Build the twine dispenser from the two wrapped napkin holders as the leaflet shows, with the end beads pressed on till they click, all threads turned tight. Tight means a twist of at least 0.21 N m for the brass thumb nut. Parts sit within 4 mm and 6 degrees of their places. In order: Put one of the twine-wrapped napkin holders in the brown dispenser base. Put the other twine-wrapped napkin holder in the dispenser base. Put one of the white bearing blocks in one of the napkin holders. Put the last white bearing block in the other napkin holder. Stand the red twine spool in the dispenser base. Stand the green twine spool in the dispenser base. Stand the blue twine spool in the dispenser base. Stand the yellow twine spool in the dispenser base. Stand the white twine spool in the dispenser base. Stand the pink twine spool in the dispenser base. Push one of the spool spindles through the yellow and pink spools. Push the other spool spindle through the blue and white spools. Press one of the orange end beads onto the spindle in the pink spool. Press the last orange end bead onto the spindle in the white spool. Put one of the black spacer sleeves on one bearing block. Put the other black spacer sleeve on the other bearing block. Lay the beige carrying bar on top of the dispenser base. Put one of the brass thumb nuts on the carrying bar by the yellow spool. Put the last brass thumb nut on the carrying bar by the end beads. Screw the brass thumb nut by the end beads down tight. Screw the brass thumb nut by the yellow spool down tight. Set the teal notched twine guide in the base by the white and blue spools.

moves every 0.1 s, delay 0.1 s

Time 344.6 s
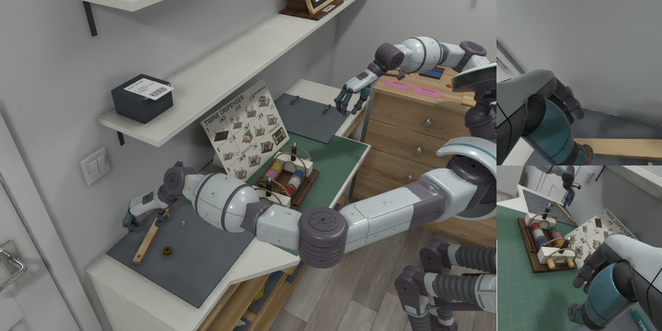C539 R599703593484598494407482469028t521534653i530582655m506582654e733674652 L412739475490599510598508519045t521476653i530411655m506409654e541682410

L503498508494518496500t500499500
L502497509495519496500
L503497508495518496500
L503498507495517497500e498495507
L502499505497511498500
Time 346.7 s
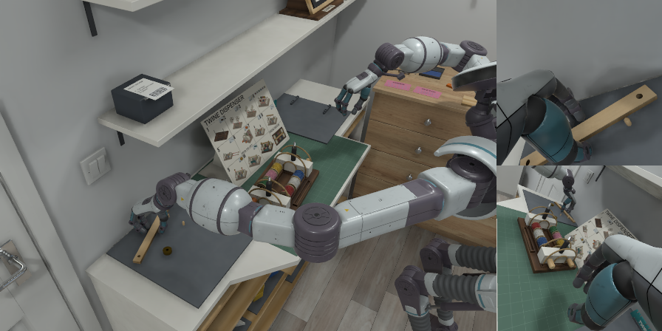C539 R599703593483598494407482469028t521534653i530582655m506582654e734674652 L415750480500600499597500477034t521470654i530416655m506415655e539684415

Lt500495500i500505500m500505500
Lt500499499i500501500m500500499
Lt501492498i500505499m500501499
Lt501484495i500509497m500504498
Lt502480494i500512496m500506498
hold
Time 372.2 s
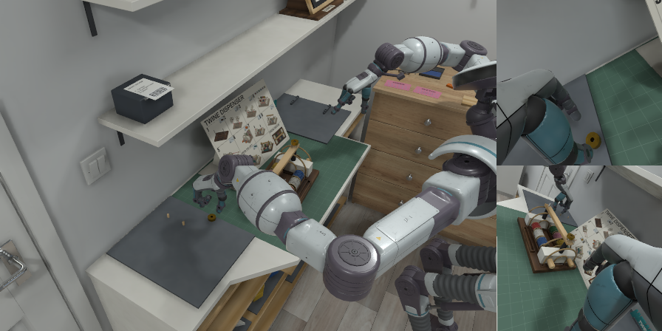C539 R599703593484598494407482469085t521486652i522629653m509554593e734673652 L464738494500600499591499459027t521475653i522409655m509445593e554683388

hold
L500500499
hold
hold
L500503500
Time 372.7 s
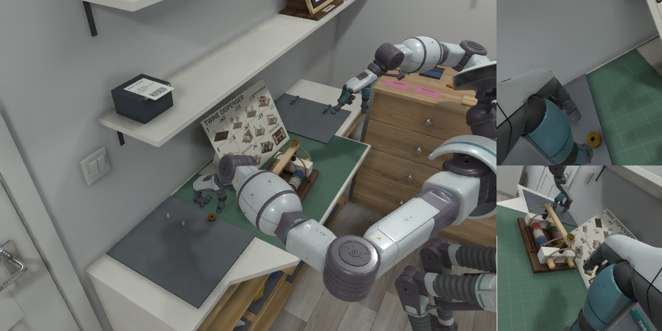C539 R599703593484598494407482469085t521486652i522629653m509554593e734673652 L464738493500600499591499459027t521475653i522409655m509445593e554683387

L500517500
L500531500
L501533500
L500524500
L500512500
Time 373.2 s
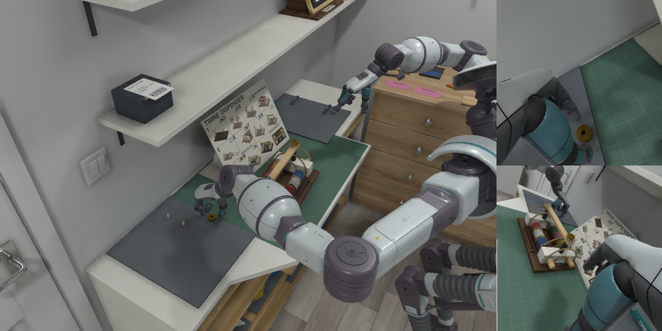C539 R599703593484598494406482469085t521486652i522629653m509554593e734673652 L464749493501600499591499459027t521475653i522409655m509445593e554684388

hold
hold
Lt500498500i500503500
Lt500495500i500507500
Lt500492500i501510500
Lt500490500i501513500
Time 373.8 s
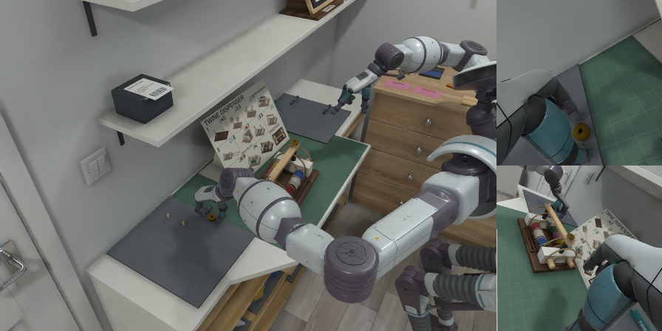C539 R599703593484598494407482469085t521486652i522629653m509554593e734673652 L464750493500600500591500459025t521473653i522410655m509445593e554684388

Lt500489500i501508499
Lt500496500i501507499
Lt501500499i501506498
Lt501497498i502510498m500500497
Lt501492498i502512497m500501496
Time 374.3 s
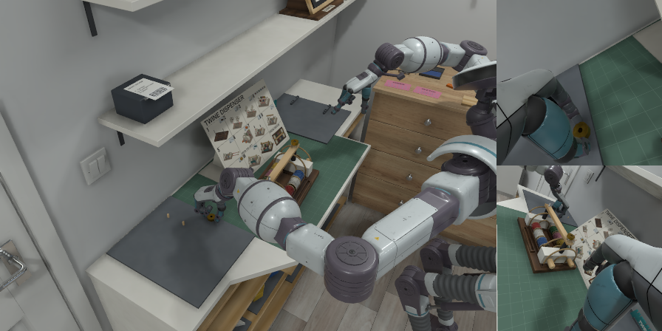C539 R599703593484598494407482469085t521486652i522629653m509554593e734673652 L464750493500600500591500459013t521466654i523419655m509445593e554684388

Lm500500496
Lt501490498m500500496
Lm500500496
Lt502491498m500500496
Lm500500496
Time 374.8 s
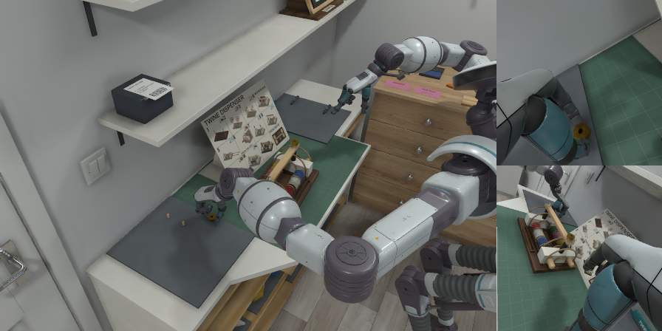C539 R599703593484598494407482469085t521486652i522629653m509554593e734673652 L464750493500600500591500459012t521466653i524422655m509445587e554684388

hold
Lm500500496
R491501493500500499500t500508502i499497501 L501496500
R475503480501500498500t500512502i499494502 L502485500
R461504468501500497500t500514501i500491502e443491498 L506470501m500499498
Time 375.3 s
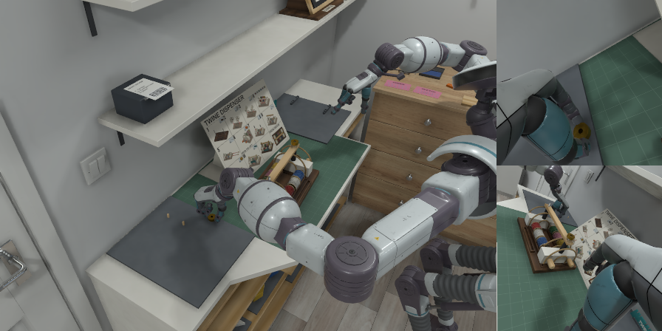C539 R598703592484598494406483469083t521488652i522629653m509554593e732673652 L464750493500600500591500459012t521466653i524422655m509445581e554684388

R457504463502500497500t500511500i500490501e438487495 L516459502
R457504463502501497500t500509500i500490500e439486492 L526453504500501500500
R459505464501501497500t500509500i500491500e438490488 L532450505500502500500
R458503465501501497500t500510500i500490500e441490486 L534451506
R458505465501501497500t500510500i500490500e441490482 L536455508499502499500
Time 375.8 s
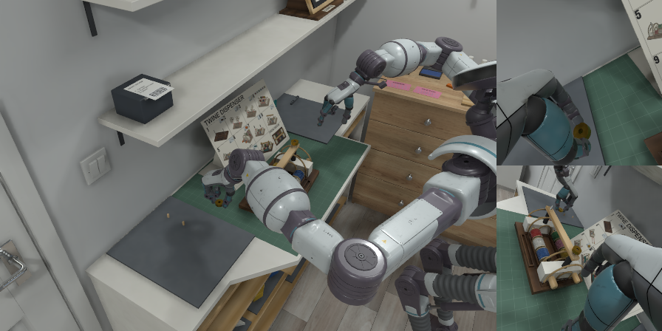C539 R578705575490599496405489469056t522507654i522612655m509554593e702668649 L473731494500600500591500458012t521466653i524422655m509444579e557681384

R457505464502501498500t500509500i500491500e442491479 L538458511499502499500
R457505464502500498500t500509500i500491500e444494477 L541462513500502499500
R457504465501500498500t500508500i500490500e446492474 L545468516500502499500
R458504465501501497500t500498500i500499500 L549478517500503499500
R458504464501501497500t500503499i500495499m500500497 L552490518
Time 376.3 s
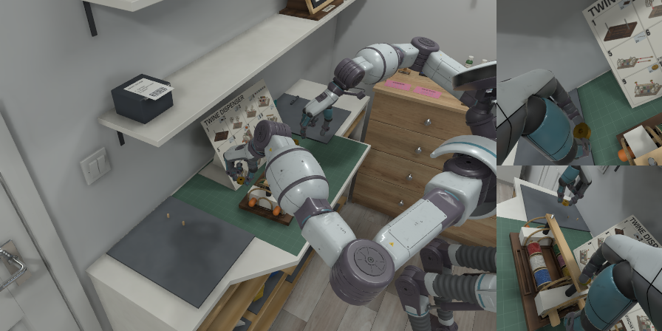C539 R557707558496600498405496470033t521522654i522597655m509554593e674664638 L493711500500600500590500455012t521466653i524422655m509444579e558680382

R457504464502501498500t500500499m500500499e450496466 L554502517500502499500t503491498i501509498
R466504472501500499500t500504500i500495500e462497472 L544507514500502499500
R482502485501500500500i500498500 L524505507
Rt500505500i500495500m500500497
Rt500501500i500499500m500500501
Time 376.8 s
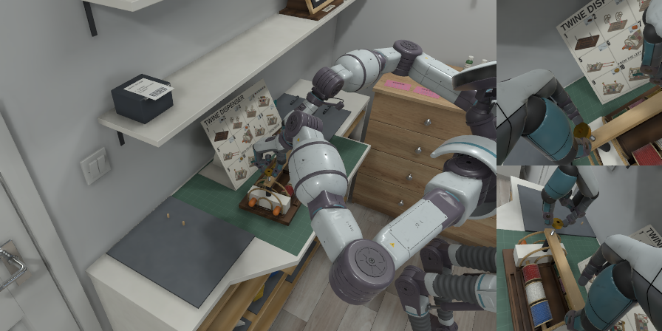C539 R540709543501600500404501470028t521524653i522591655m509554592e653662624 L514710507500600500588500452012t522466653i523421655m509444579e558679382

hold
hold
hold
R500500499
R500499498
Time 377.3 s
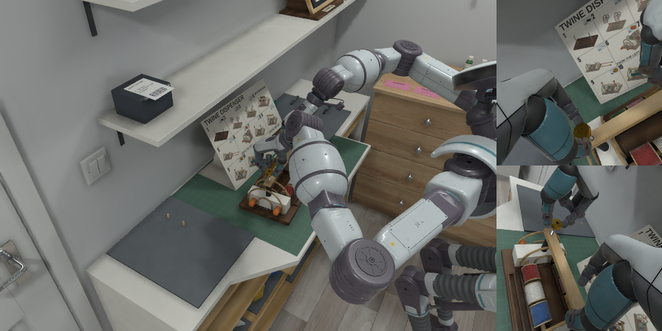C539 R540709544500600500404500471026t521525653i522590655m509554593e653662624 L514710507500600500588499452012t522466653i523421655m509444579e558679382

hold
hold
hold
L500501500
L500503500
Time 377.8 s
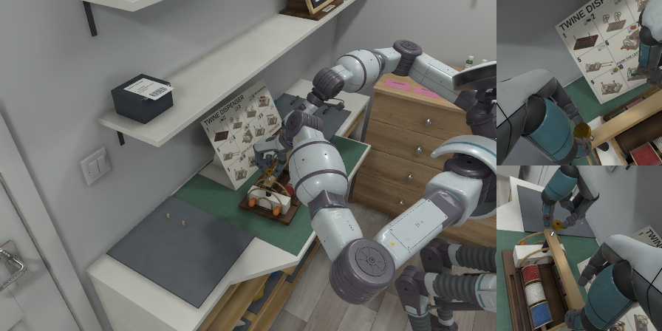C539 R540709543500600500404500471026t521525653i522590655m509554593e653662624 L514710507500600500588499452012t522466653i523421655m509444579e558679382

L500505499
L500506499
L500506499
L500505500
L500505500
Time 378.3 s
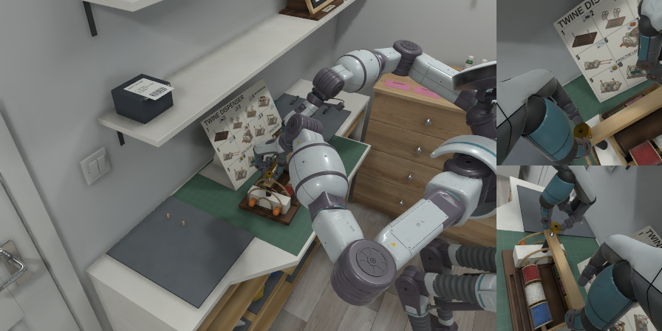C539 R540709543500600500404500471026t521525653i522590655m509554593e653662624 L514712507500600499588499452012t522466653i523421655m509444579e559679382

L500505500
L500506500
L500506500
L500506500
L500505500
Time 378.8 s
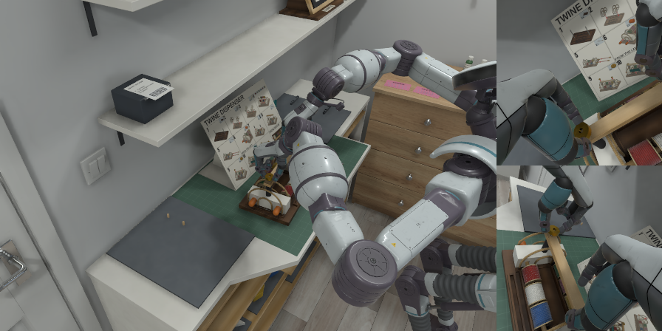C539 R540709543500600500404500471026t521525653i522590655m509554593e653662624 L515715507500600500588499452012t523466653i523421655m509444579e559679381

L500500500
hold
hold
Lt500491498
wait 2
R500509501 L499500499t500493498i501508498
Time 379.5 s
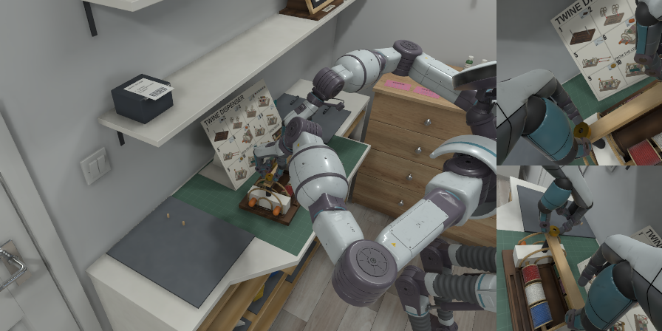C539 R540709543500600500404500471026t521525653i522590655m509554593e653662624 L515715507500600500588499452012t522466653i523421655m509444579e559679381

R500517501 Lt500497499i500503499
R500519501 Lt500501500i500499500
R500513500
R500510500 Li500499500
R500509500 Lt500501500i500499500
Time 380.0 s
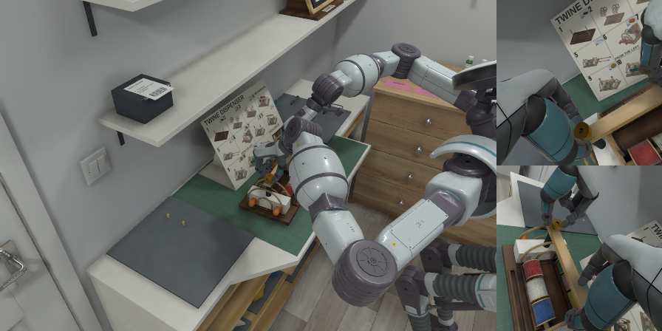C539 R540715543500600500404500471026t521525653i522591655m509554593e653665625 L514715507500600500588499452015t523467653i523420655m509444579e559679381

R500509500 Lt500502500i500497500
Lt500506500i499492499m500501503
Lt499509500i498489499m500501508
Ri500501501 L499501501500499500500t499509500i498490499m500502509
L500501501501493500500i499495500m500500509
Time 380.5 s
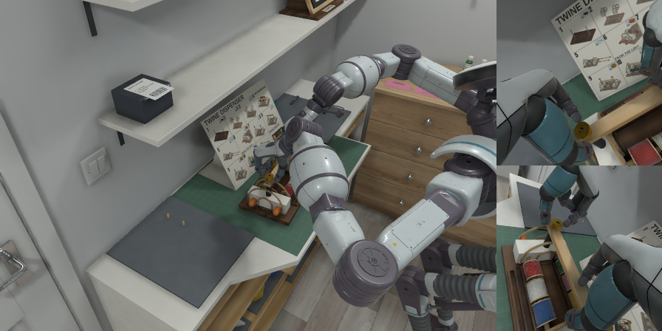C539 R540716543498600499404498471026t521525653i522590654m509554593e653666626 L515715507500600500588500452024t522473653i522412654m509445582e559679381

Ri500502501 L502502501500486500500t500502500m500500506
L502502501500482500500
L502502502500481500500t500499500m500500502
L502501501500481500500
Ri500502500 L502501501499481500500
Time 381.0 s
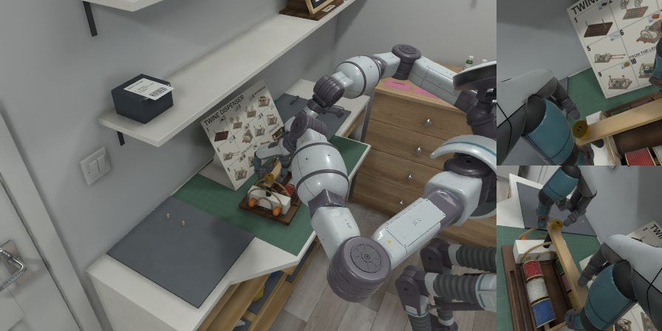C539 R540715543498600499404498471026t521525653i522590655m509554593e653667626 L516715507500600501596500473031t522478653i521406654m509446592e556680385

L502502501499481500500
Ri500503500 L502502502499482500500
L501502501499488500500
hold
hold
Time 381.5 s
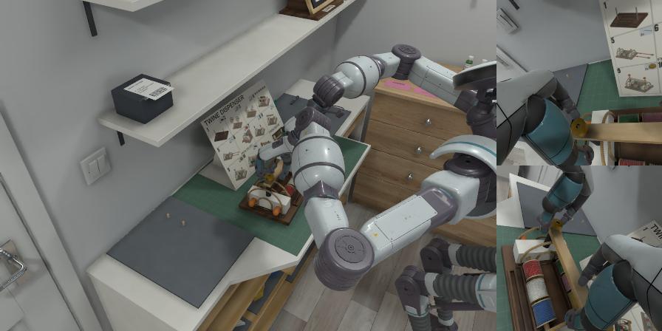C539 R540716543498600499404498471027t521525653i522590654m509554593e653667626 L517716507500600501600500502031t522477653i521406654m509446593e550682393

Ri500503501
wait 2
Ri499503501 L498501501
L498502501
hold
L498502500
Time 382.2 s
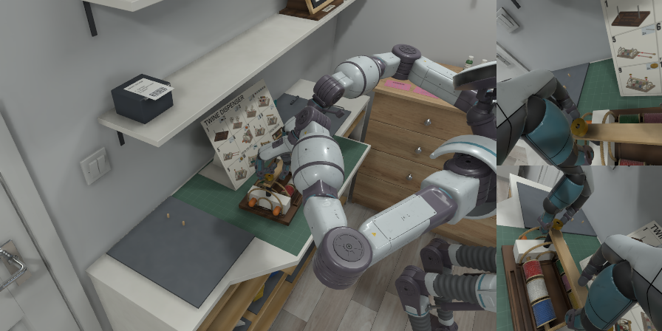C539 R540716543498600499404498471027t521525653i522591654m509554593e653667626 L517716507500600500600500503031t522477653i521406654m509446593e550682394

hold
Ri500503501
hold
L502501503
L507501509
L511501512
L511501512
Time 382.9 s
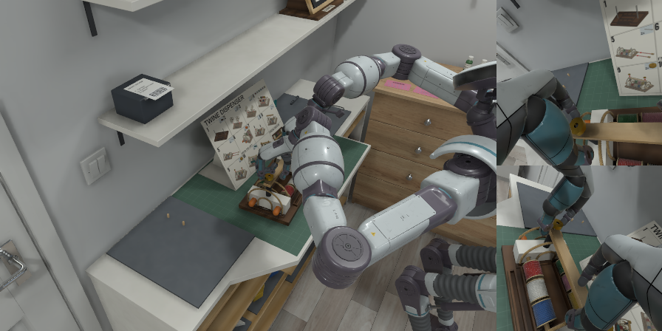C539 R540715543498600499404498471027t521525653i522590655m509554593e653667626 L518716508500600500600500503031t522477653i521406654m509446593e549683395

L511501509
Ri499504501 L512501506i501505500
L514501502i501507500
L514501497i500509499
L512501492i500509499
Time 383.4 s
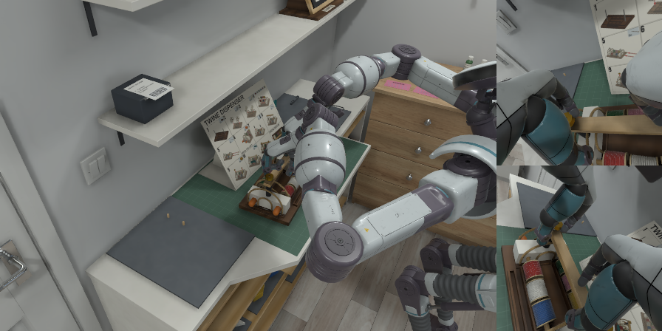C539 R540715543498600499404498471026t521525653i522590655m509554593e654666626 L524716513499600500600501503033t522477653i522402655m509446593e546684399

L509501488i499506499
L505501485i498502500
L500501484i498499500
L495501485i498496500
Ri500504500 L492501487i498494501
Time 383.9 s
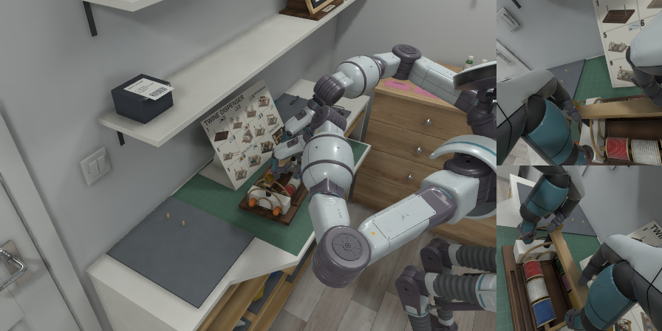C539 R540715543498600499404498471027t521525653i522591655m509554593e654667626 L529716507499600500600501502027t521477653i523414654m509446593e550683394

L488501489i498492501
L485502492i497490501
Ri500503500 L483502496i497488501
L482503502i497486501
L483502507i497488500
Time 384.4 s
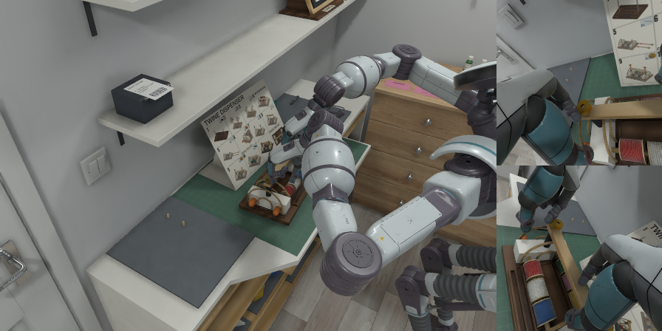C539 R540716543498600499404498471027t521525653i522591655m509554593e653667626 L525716502500600500600500503028t521477653i522412654m509446593e553681389

L486502511i498493500
L490501512i499498500
L494501513i500504500
L498500513i501507499e491500514
Ri499503501 L502501514
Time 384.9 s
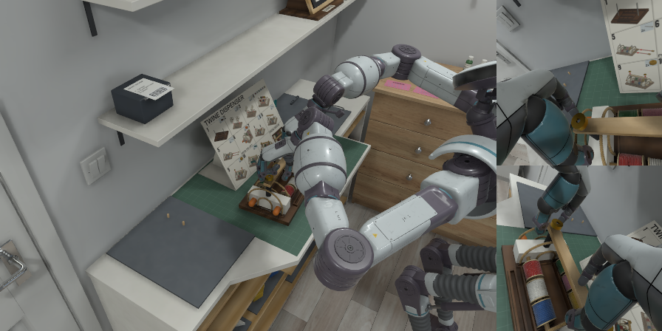C539 R540716543498600499404498471027t521525653i522591654m509554593e653667626 L519716507500600500600500503033t521477653i521401655m509446593e550683394

L506501512i501504500
L510501510i501504500
L512501505i501506500
L514501502i500507500
L514501498i500508500
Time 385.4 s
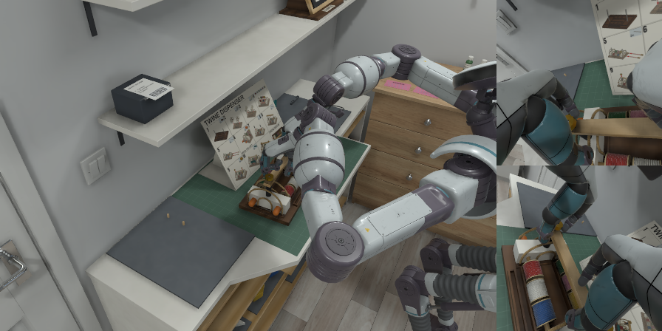C539 R540716543498600499404498471027t521525653i522591654m509554593e653667626 L522716512500600500600500503032t521477653i522403655m509446593e547683399

Ri499503501 L513501493
L509501489i499505499
L505501486
L501501485i498499500
L497501484i498496500
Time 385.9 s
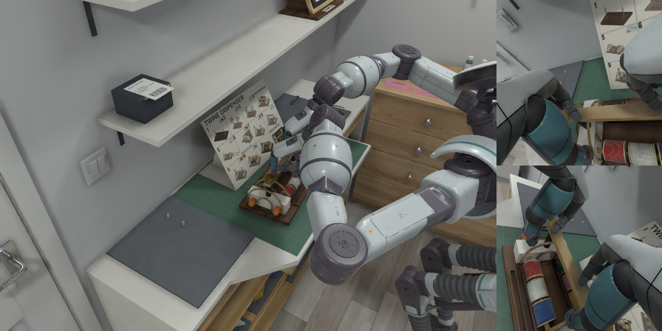C539 R540715543498600499404498471027t521525653i522591655m509554593e654667626 L528716509499600500600501502027t521477653i523413654m509446593e548683396

L493502485i498494500
Ri500502501 L489502488i498492500
L486502491i497491501
L483502495i497488501
Ri500502500 L482503500i497486501
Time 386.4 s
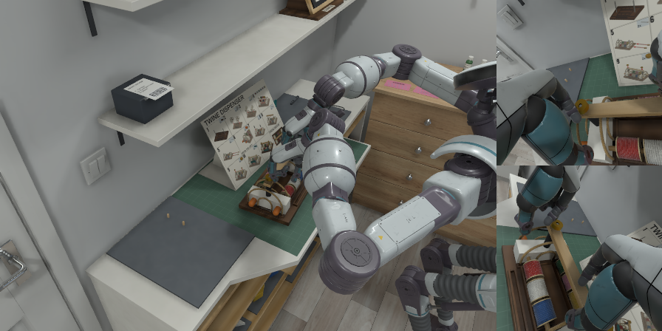C539 R540715543498600499404498471027t521525653i522591655m509554593e653667626 L526715503500600500600500503026t521477653i523415653m509446593e553681390

L483503506i497488501
L486502510i498492500
L489501512i498497500
L494501513i500503500
L498501513i501506500
